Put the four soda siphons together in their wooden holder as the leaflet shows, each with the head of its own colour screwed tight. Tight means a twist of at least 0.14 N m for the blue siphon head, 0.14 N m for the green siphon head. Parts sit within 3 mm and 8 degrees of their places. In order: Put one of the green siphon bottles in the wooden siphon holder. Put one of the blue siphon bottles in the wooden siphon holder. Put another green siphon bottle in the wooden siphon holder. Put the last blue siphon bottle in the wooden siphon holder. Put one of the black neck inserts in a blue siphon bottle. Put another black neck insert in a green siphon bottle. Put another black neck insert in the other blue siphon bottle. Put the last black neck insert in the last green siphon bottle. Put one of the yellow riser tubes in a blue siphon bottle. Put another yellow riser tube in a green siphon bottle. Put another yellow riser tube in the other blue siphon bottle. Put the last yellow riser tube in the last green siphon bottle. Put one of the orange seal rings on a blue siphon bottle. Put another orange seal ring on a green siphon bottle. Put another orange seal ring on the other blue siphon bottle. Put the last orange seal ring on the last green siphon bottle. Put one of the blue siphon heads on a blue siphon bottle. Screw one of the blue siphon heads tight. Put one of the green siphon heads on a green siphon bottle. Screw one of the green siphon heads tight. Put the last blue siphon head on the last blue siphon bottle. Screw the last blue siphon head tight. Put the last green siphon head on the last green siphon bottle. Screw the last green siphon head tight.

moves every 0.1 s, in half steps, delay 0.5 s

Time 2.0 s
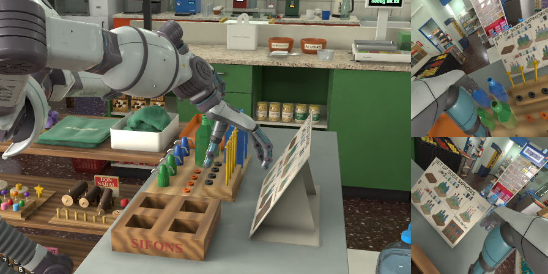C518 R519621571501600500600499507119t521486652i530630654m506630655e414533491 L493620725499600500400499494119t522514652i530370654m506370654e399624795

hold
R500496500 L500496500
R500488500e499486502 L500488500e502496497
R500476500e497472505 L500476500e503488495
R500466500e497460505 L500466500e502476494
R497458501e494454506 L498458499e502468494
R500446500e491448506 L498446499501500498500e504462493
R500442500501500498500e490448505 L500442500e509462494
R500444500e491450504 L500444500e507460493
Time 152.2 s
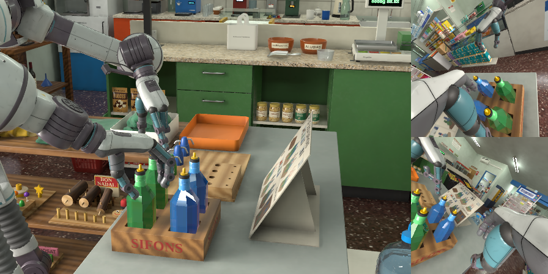C518 R467620529530595513587468538050t522523653i530593654m506593654e347516462 L461619607501600505445497583083t522513652i522372653m508446593e434589738

L535568575499512502500t500491498i500510499
L534570574499512502500t500490493i500510494
L532572573502510501500t501489485i501510488e464496541
L533574571502510501500t502490482i502509484
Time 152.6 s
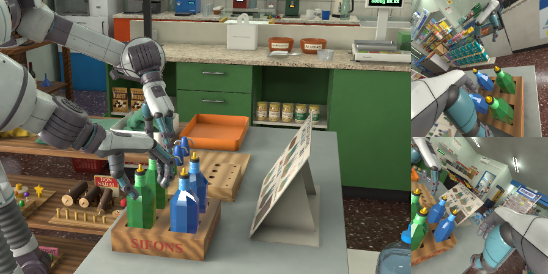C518 R467620529530595513587468538050t522523653i530593654m506593654e347516462 L465626616501600505449496586065t522500653i521383655m508446593e428589747

L532576568501512503500t502493487i503508487
L531578567501512503500t501493494i502508493
L530576564502510501500t500494499i501504498
L525576557502510501500t500498500i501504500
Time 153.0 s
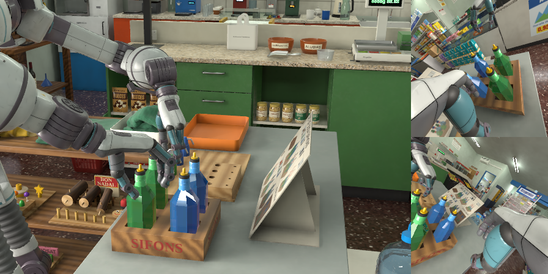C518 R467620529530595513587468538050t522523653i530593654m506593654e347516462 L472640632500600505457495590044t522487651i522397653m508446593e419590758

L518572542502510501500i500502500
L512562526500508500500t500499500
L505546510500504500500t500499500i500501500
L501532503t500497499i500504499m500500497
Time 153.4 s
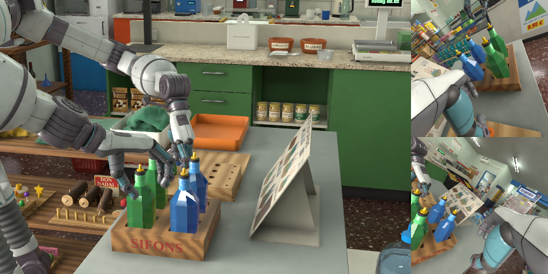C518 R467620529530595513587468538050t522523653i530593654m506593654e347516462 L478656646499600506464494593026t524475633i525410635m508446593e413591764

L500514500t500501500i500501500m501500500
Lt500499500i500499500m500500501
hold
hold
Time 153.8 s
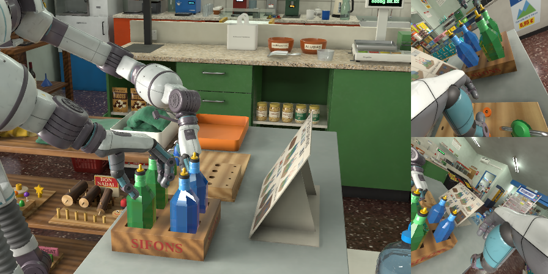C518 R467620529530595512587468538050t522523653i530593654m506593654e347516462 L483671656498600506471494595022t524472633i525413635m508446593e410594764

L498512499e504498498
L498524499
L500532500499502502500
L500532500
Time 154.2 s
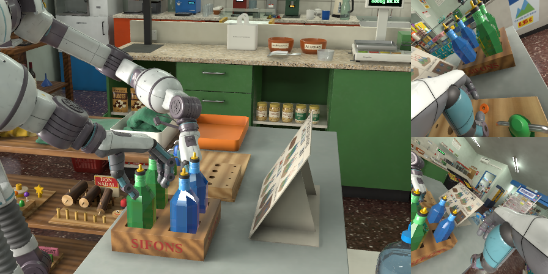C518 R467620529530595513587468538050t522523653i530593654m506593654e347516462 L483675656498600506471493596020t524470633i525414635m509446593e409595764

L500524500500500500500
L500514500
hold
L501504503
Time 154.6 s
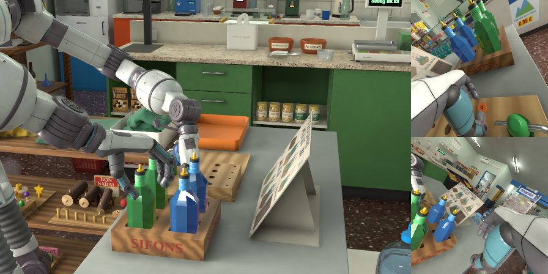C518 R467620529530595513587468538050t522523653i530593654m506593654e347516462 L482678656498600506471493596019t524469633i525414635m508446593e410595763

hold
Li500499501
Lt500499500i500500501
Lt500495500i500504501
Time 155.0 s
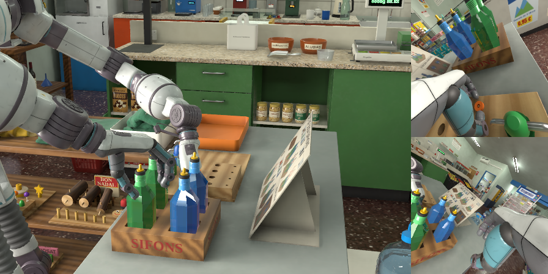C518 R467620529530595513587468538050t522523653i530593654m506593654e347516462 L483682656498600506472494596019t524469633i526415634m508446593e409598762

hold
Li500504501
Lt500498500i501504501
Li501504500
Lt500498500i501505500
Lt500498500i500504500
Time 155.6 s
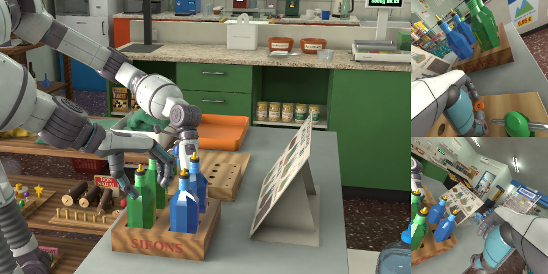C518 R467620529530595513587468538050t522523653i530593654m506593654e347516462 L483682656498600506472494596015t524467633i526416634m508446593e409598762

L498504503t500502500i500504500
Li500504500
Li501504500
Li501504500
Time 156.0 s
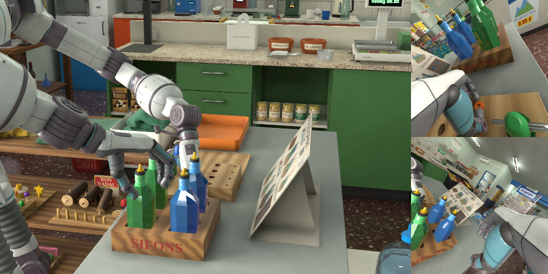C518 R467620529530595513587468538050t522523653i530593654m506593654e347516462 L483682656498600506472494596010t524464633i526420635m508446593e409598762

Li501504500
Li500501500
Lt500498500m500500499
Lt500495499i500502499m500500496
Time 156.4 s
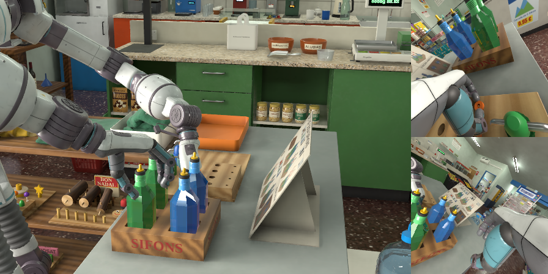C518 R467620529530595513587468538050t522523653i530593654m506593654e347516462 L483682656498600506472494596010t524465633i526423635m508446593e409598762

L501502503i500503499
L501486503t500498499m500500496
L501464503t500497499i500504499m500500496
L500430500t500496499m500500496
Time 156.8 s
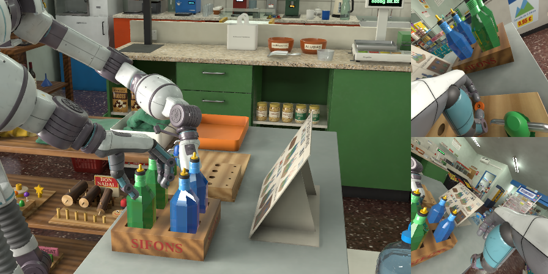C518 R467620529530595513587468538050t522523653i530593654m506593654e347516462 L483682656498600506472494596009t524465633i527425635m508446593e409598762

L500408496502500501500i501504499m500500496
L499396490t500494498i501505498m500500496e520456513
L500394481i501506498m501500496e526456507
L502396468501500503500t501493498e531462496
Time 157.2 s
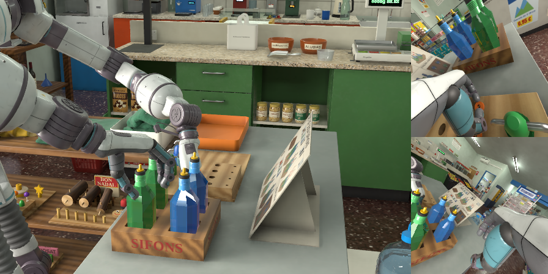C518 R467620529530595513587468538050t522523653i530593654m506593654e347516462 L482681656498600506472494596007t524463633i527425635m508446588e409597762

L502402452m500499497e541468481
L503412436501500503500
L502424423503500502500
L501430413
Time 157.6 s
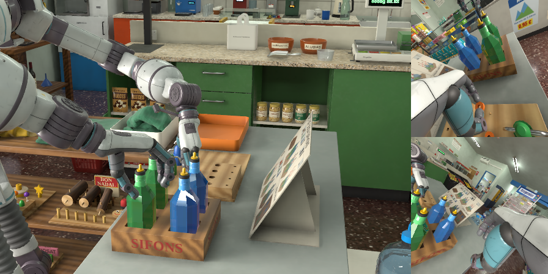C518 R467620529530595513587468538050t522523653i530593654m506593654e347516462 L483661655498600507472493596007t524463633i527425635m508446583e411591765

L503434410502500501500
L503440410
L503442407e557478430
L502448404502500501500
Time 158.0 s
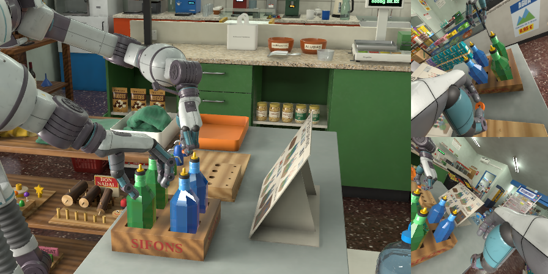C518 R467620529530595512587468538050t522523653i530593654m506593654e347516462 L483642644497600508472492596007t524463634i527425636m509445579e419584762

L503452400
L502462397
L503466395500500500500
L504472393e543482407
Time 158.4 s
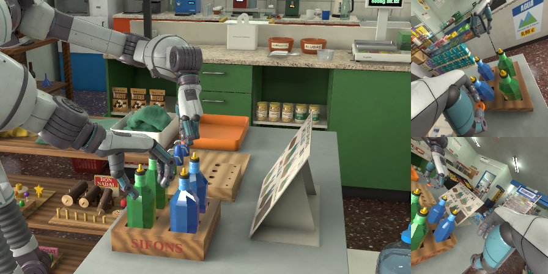C518 R467620529530595512587468538050t522523653i530593654m506593654e347516462 L484628625496600509472490595007t524463634i527425636m509445579e431581750

L502480392500500500500
L501490394500500500500
L502500397500500500500
L503518417
